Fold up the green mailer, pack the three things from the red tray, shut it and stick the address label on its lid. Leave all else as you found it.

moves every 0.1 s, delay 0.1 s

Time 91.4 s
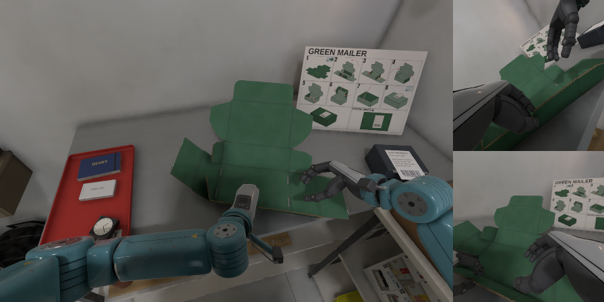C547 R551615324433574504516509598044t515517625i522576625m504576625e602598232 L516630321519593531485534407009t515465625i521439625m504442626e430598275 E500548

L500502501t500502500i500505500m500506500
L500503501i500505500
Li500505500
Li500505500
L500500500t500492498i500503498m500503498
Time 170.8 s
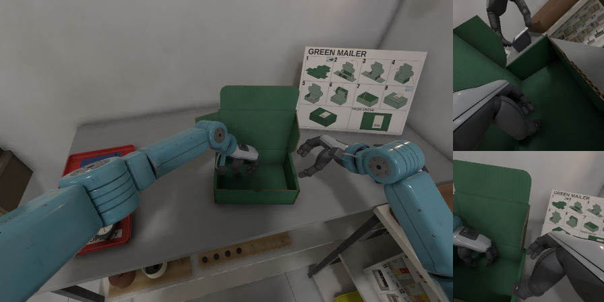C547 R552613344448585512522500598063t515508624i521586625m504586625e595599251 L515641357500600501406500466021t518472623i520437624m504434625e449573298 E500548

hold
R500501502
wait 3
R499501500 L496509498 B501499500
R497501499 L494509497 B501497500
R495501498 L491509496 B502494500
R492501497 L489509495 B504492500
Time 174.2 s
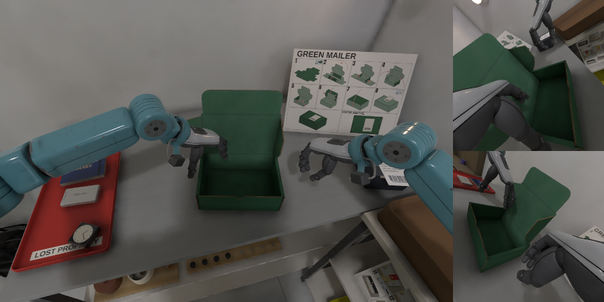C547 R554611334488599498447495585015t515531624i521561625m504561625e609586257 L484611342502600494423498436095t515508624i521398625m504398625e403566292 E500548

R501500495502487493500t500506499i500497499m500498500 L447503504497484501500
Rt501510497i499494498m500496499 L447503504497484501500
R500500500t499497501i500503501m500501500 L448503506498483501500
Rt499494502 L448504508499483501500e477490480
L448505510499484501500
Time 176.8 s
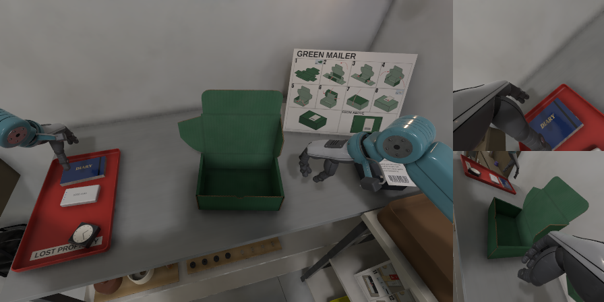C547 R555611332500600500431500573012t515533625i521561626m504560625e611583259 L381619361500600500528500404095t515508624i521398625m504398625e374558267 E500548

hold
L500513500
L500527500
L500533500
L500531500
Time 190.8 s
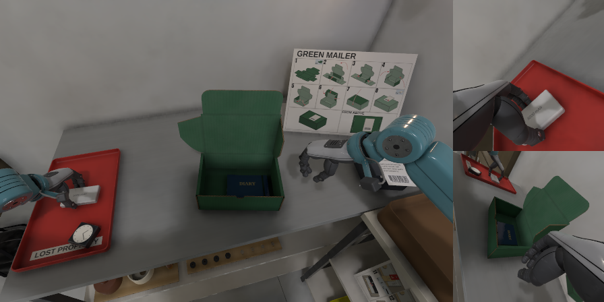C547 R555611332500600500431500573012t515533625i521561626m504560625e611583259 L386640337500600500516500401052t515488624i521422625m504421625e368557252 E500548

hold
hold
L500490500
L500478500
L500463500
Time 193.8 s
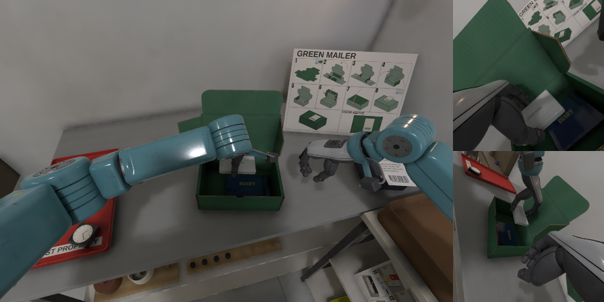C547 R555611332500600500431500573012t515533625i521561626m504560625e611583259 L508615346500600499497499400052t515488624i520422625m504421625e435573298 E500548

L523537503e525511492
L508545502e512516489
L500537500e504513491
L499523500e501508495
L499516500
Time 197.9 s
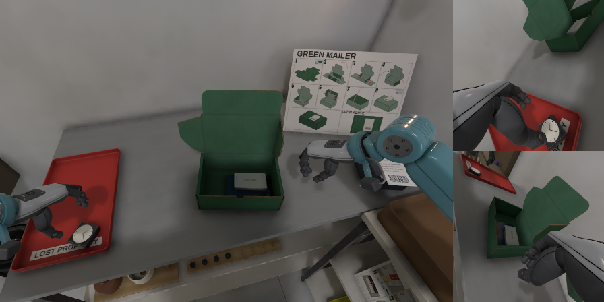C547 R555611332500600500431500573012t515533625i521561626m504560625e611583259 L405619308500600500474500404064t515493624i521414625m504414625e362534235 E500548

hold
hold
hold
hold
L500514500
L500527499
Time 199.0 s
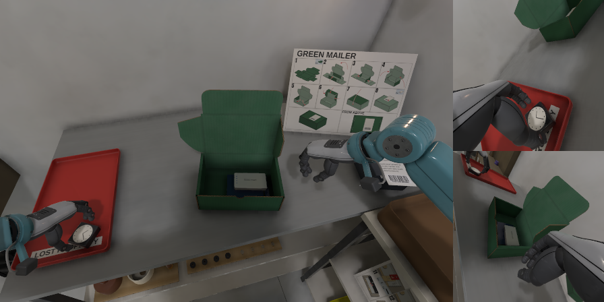C547 R555611332500600500431500573012t515533625i521561626m504560625e611583259 L404635306500600500475500403064t515493624i521414625m504414625e363541238 E500548

L500516500
L500510500
hold
hold
Lt500497500i500503500m500503500
Lt500495500i500505500m500505500
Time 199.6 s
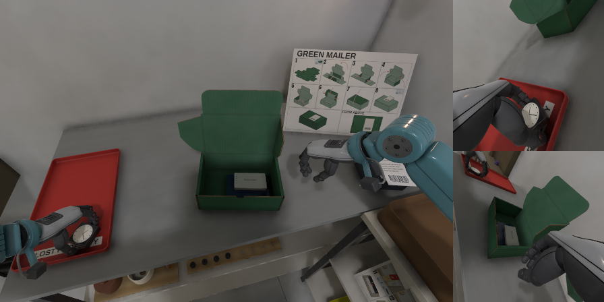C547 R555611332500600500431500573012t515533625i521561626m504560625e611583259 L404640306500600500475500403064t515493624i521414625m504414625e363545240 E500548

Lt500495500i500505500m500505500
Lt500495500i500505500m500505500
Lt500496500i500505500m500505500
Lt500501500i501500500m501500500
Lt501486499i500507499m500503499
Lt502472495i500516497m500508498
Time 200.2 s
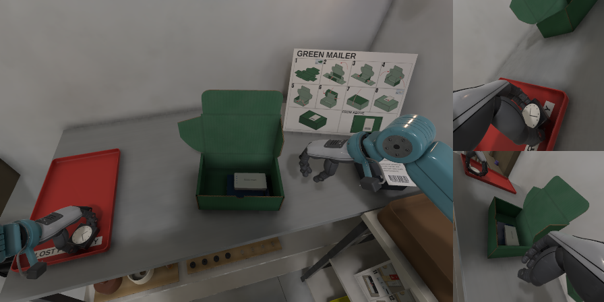C547 R555611332500600500431500573012t515533625i521561626m504560625e611583259 L404640306500600500475500403054t515489624i521420625m504420625e363545240 E500548

Lt503462490i499523495m500512497
Lt503464491m500512497
Lt503463490i499525495m500515497
hold
hold
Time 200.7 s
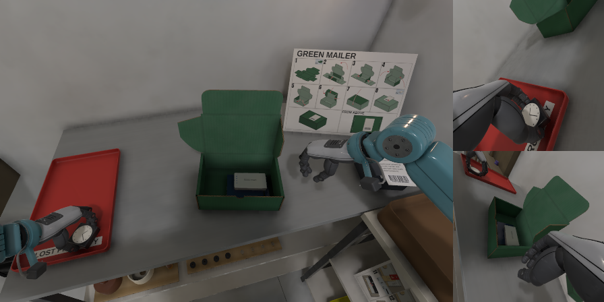C547 R555611332500600500431500573012t515533625i521561626m504560625e611583259 L404640306500600500475500403050t516486624i520421625m504421625e363545240 E500548

L500490500
L500479500
L500463500
L502452502
L512453508500499500500
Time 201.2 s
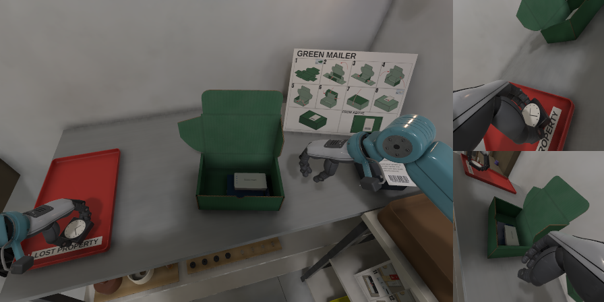C547 R555611332500600500431500573012t515533625i521561626m504560625e611583259 L404628306500600500475500403050t516486625i520422625m503421625e362539237 E500548

L524462516500497500500
L535478524500496500500
L542492529500495500500
L545498532500494500500e511543545
L545499532500494500500
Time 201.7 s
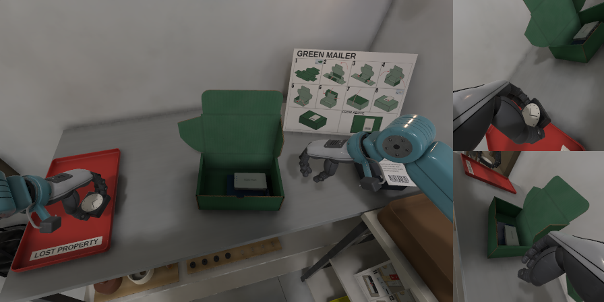C547 R555611332500600500431500573012t515533625i521561626m504560625e611583259 L421615317500600500481500402050t516486625i520422625m503421625e363544243 E500548

L545499532500495500500
L545499531500495500500t502463489
L546499532501495500500
L546499531501495500500
L547499528500495500500
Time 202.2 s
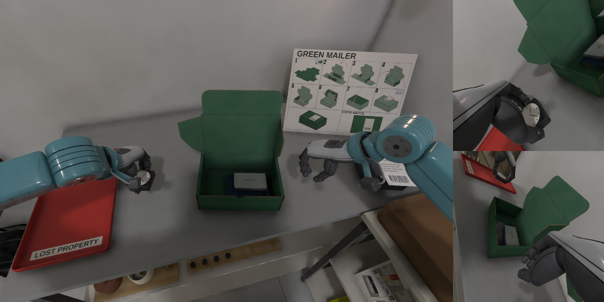C547 R555611332500600500431500573012t515533625i521561626m504560625e611583259 L446615334500600499491500400050t516486624i520421625m503421625e378564270 E500548

L548499524501496500500e544514538
L551499516501497500500e544510533
L554499509e546509528
L555499505e547508524
L553502503
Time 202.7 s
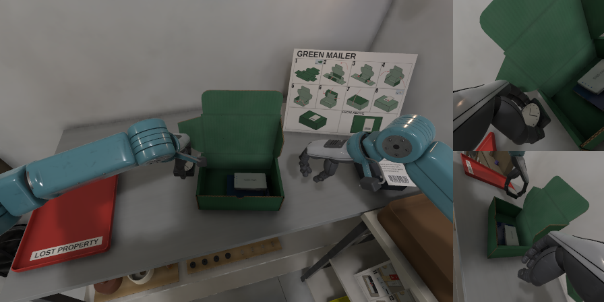C547 R555611332500600500431500573012t515533625i521561626m504560625e611583259 L474614343500600499497499400050t516486624i520421625m503421625e403572289 E500548

L545515502
L534531502
L518545501t501463489i500525494
L505550501e508517491
L499538500
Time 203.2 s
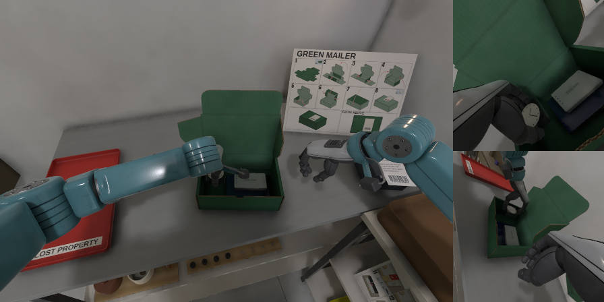C547 R555611332500600500431500573012t515533625i521561626m504560625e611583259 L492629344500600499497499400050t515486624i521421625m503421625e422579293 E500548

L499523500
L499516500
L499514500
L499508500
hold
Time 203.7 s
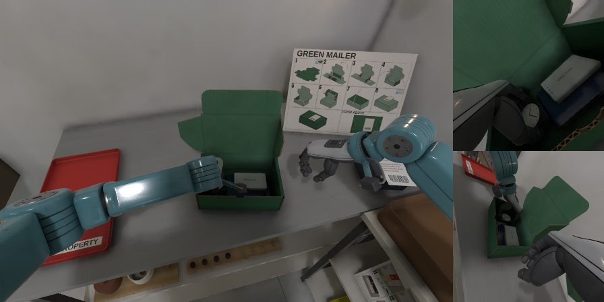C547 R555611332500600500431500573012t515533625i521561626m504560625e611583259 L492640345500600500497500400050t514486624i521422625m504421625e424584290 E500548

hold
Lt502471494i500519497m501511498
L500499500t500490499i500506499m500504499
L500497500t500501500i500499500m500499500
L500495500t500501500i500499500
L500490500t500501500i500498500m500498500
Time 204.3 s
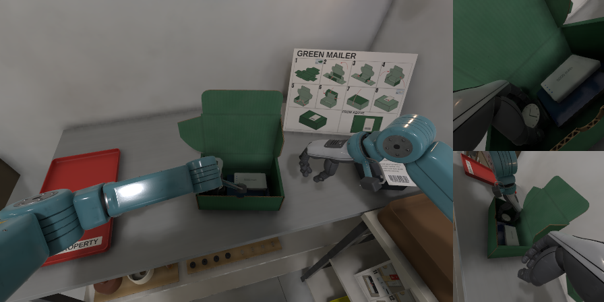C547 R555611332500600500431500573012t515533625i521561626m504560625e611583259 L492640344500600500497500400053t514488624i521420625m504420626e424584290 E500548

L500483500t500501500i500498500m500498500
L500470500t500505500i500494500m500494500
L500463500t501506500i500493500m500494500e496484510
L500474500t501503500i500496500m500497500
Li500500499
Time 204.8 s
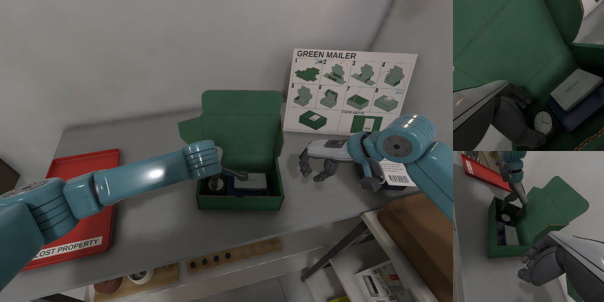C547 R555611332500600500431500573012t515533625i521561626m504560625e611583259 L492626345500600500497500400065t514493624i521413625m504413626e422580292 E500548

Li500501500
Lt500499500
R496500499500501500500 L500497500
R478501496499507500500 L495483501500500498500
R458503493499514500500 L487470502500500496500
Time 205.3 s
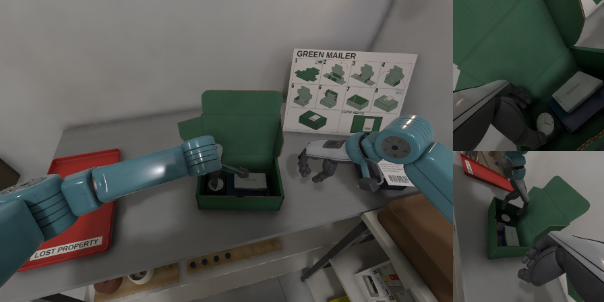C547 R553611331500600500433500574012t515533625i521561626m504560625e610583259 L491624344500600500497500400064t515493624i521414625m504414626e422578293 E500548

R447504494499517499500 L472474504500500491500
R446505498500515499500 L460485507499500487500
R449508509500510500500 L454492508499500485500
R453513520 L454494509500500484500e452491474
R460519528500501500500 L456496514499500483500
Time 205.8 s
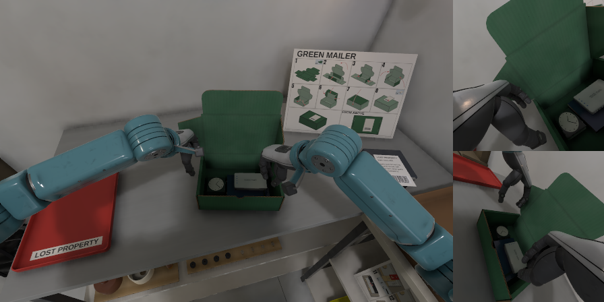C547 R526615333500600498452502588012t515533625i521561626m504560625e591593268 L474614348521598499497500400064t515493624i521414625m504414626e403575287 E500548

R467525531 L458497520499500482500
R480533533 L464498527500500481500
R491537531 L473499531500500481500
R499530520501500500500 L497500521500500488500
R501518508 L520499507
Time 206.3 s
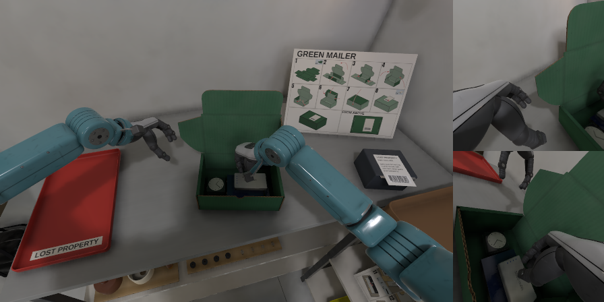C547 R514630349501600497453503588012t515533625i521561626m504560625e575594277 L457612361551586498497500400064t515493624i521414625m504414626e388571278 E500548

R502512502 L533499498
R501511501 L532500495
R501508500 L519501486500499500500
L506501477
L500502476
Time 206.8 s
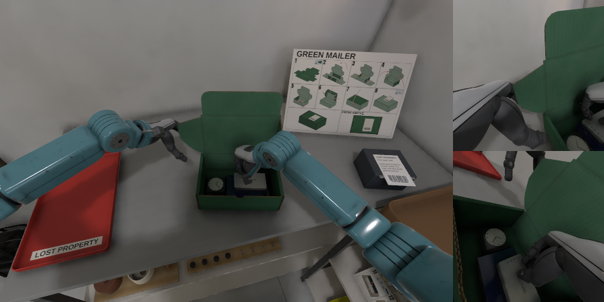C547 R513634350501600499453501588012t515533625i521559625m504560625e573595277 L470612357553585499497500400064t515493624i521414625m504414626e394575281 E500548

L502503478i500501500
L507503480499497500500e495504491
Rt501500500m499502501 L511503482499493500500i500504500e500508493
L514503484500491500500i500506500e506512495
R502508500i500502501m499503501 L517503486500491500500
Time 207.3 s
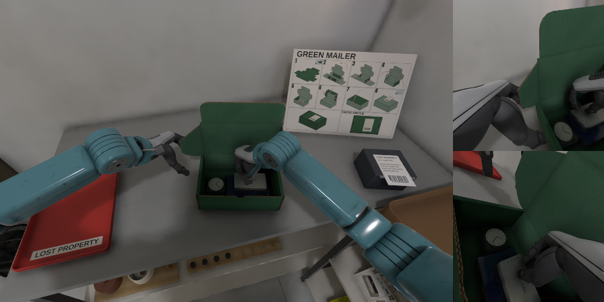C547 R513634350501600499452501588011t514533624i521560625m504559625e573595277 L472613346553585503505500400066t515493624i521410625m504414626e391577275 E500548

L519502489500491500500i501507500
L520501492500491500500i501508500
Rt502501500 L522500496499492499500
Ri501503501m500503501 L523499500499492499500i500507501
Rm500503501 L523498504500491500500
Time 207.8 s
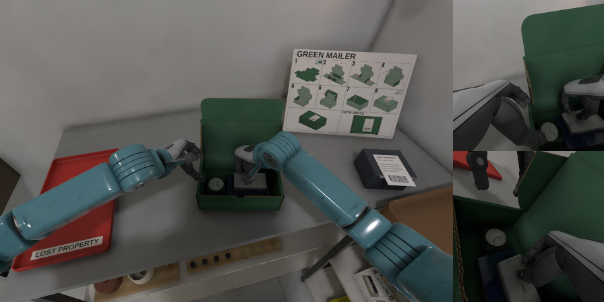C547 R513634350501600499452501588012t514533624i521559625m504560625e573595277 L482613342552585512522500402063t515493624i521416625m504414626e399585275 E500548

L522497508500492501500
Ri501504500m500503500 L520496513500495500500i501502500
L517496518i501500500
L513498520500500500500i501498500
Ri500503501 L510499521i501497500e512493514
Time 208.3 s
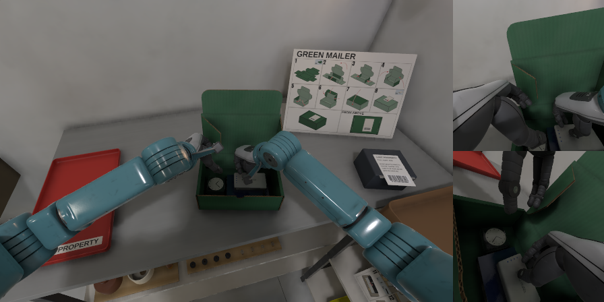C547 R514634351501600499453501588013t515533624i522561625m504562625e573595277 L492612348551585517532500405061t515493624i521419626m504414626e412589281 E500548

Rt501502499 L507501521i501496500
Rt501505499i499499500m500499500 L505502520i501495500
Rt501509498i499496499m500497499 L502504518
Rt501511497i499494498m500496498 L502505515m501499500
Rm500497499 L501504510
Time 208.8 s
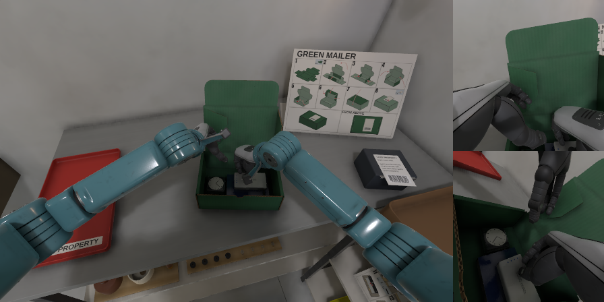C547 R513634351500600499453501588006t516539623i521560625m504561625e573595277 L495612358550585517532500405062t515492624i522416626m503416625e418586286 E500548

Rt499492502i500502502m500500501 Li500497499
Ri501505503 Lm501498500
Rt499490503i501506503m500501501 Lm501497500
Rt499492502i501507502 Li499496500
Rt499492502i501508502 L499502499
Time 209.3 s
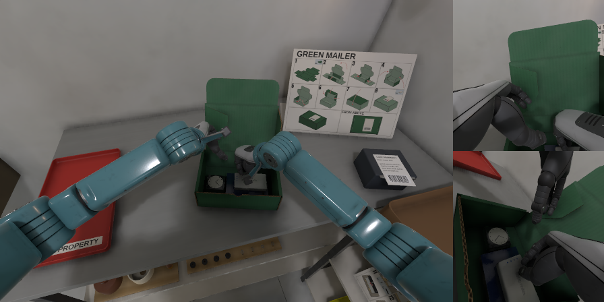C547 R514634351500600499453501588006t516537623i521556625m504560625e573595277 L495612359550585517532500405062t515492624i522415625m504415625e419586287 E500548

Ri500508502 L497499485
Rt499492502i500508502 L493496471
Ri500508502 L487498467
Rt499492501 L481502470499501500500m499501500e473502483
Ri500507502 L475505479499506500500
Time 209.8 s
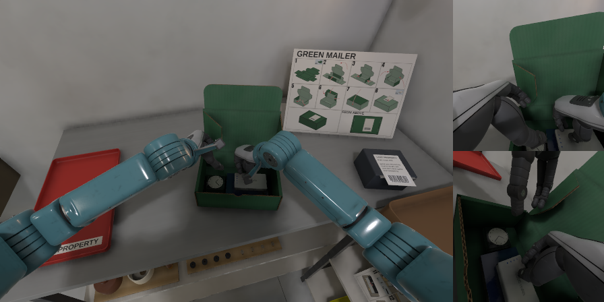C547 R513634351500600499453501588011t515534624i521560625m504560625e573595277 L491611348551584517532500405065t515492624i521412625m505413625e413588282 E500548

L471505488499511500500i500501500
L471503498499514500500i500502500
Ri501507501 L473501505500513500500
Rt500498501 L483500506500507500500
L494500502
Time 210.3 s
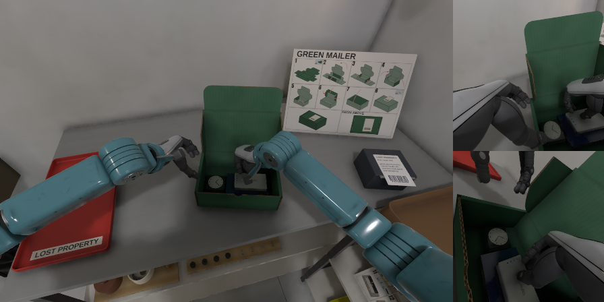C547 R513634351500600499453501588015t515530625i521561625m504560625e573595277 L477613344553585507513500401064t515493624i521414625m504414625e395583275 E500548

Rt500499501
Rt500499500
Rt500499500i500503501
Rt500500501
Rt500501500 L500501501
Ri500502501 L501502501500501500500
Rt500501500
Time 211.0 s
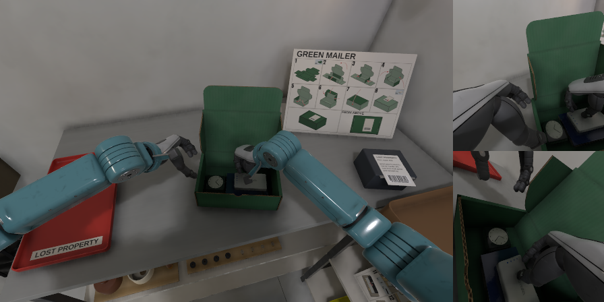C547 R513634351500600499453501588016t515531625i521563626m504560625e573595277 L476613344553585506512500401064t515493624i521414625m504414625e394582275 E500548

Rt500502500i500501501
L500500501
Rt500503499i500501500
R502497496t501498499i500506500m500505500 L496497504500505502500t500495500i501506500m500505500
R502478491t501492499i499513500m500511500 L489492508501514506500
R500458488t500489500i500512499m500511500 L484487511501521509500t500495500i500505500m500505500
R500450487i500505499 L483484512501523509500t500496500i500505500m500505500
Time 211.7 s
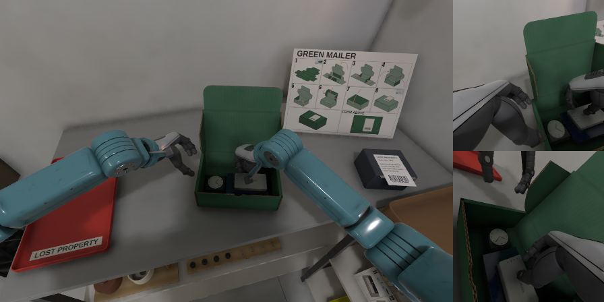C547 R514630348501600498453502588023t515529624i521568626m504565625e574594276 L474611345550587502502501400056t515489624i521418625m504418625e392578276 E500548

R500450489502502501500 L484484515500524506500t500496500i500505500m500505500
R499450492504505503500 L486484521499524503500t500496500i500505500m500505500
R499450495505508504500i500499500 L492485527497523498500t500496500i500504500m500505500
R498452498507510505500 L500487534494519491500t500496500i500504500m500505500
R498458499508510506500 L506489535493514487500t500496500i500504500m500505500
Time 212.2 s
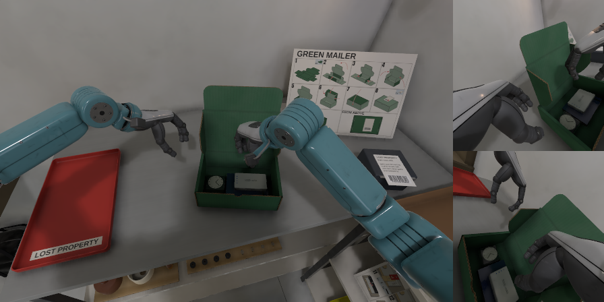C547 R513603343497600505459495591037t515521625i521573625m504572625e575591281 L466603355539590481459499409043t515484624i521425625m504425625e393566285 E500548

R498468500507508505500 L507493528494510488500t500496500i500504500m500505500
R498475500505507503500 L506496522495507490500t500496500i500504500m500505500
R498477500504506503500 L504497520495505491500t500495500i500504500m500505500
R499474500505507503500 L504497517496504492500t500495500i500504500m500505500
R498466500507510505500e498486513 L503499509498502496500t500495500i500504500m500505500
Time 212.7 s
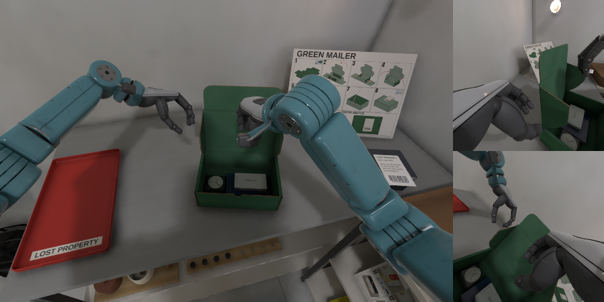C547 R512585344490598517475481595037t515521625i521573625m504572625e572588284 L470598369552577463442499418031t515478624i521431625m504433626e413563299 E500548

R497457502509512506500e500476520 Lt500495500i500504500m500506500
R496455508509513506500e499470524 Lt500495500i500504500m500506500
R496461518507512504500e498465525 L499501501500500500500t500495500i500504500m500506500
R497474534502510502500e498463522 Lt500495500i500504500m500506500
R497485545499507500500e499460520 Lt500495500i500504500m500506500
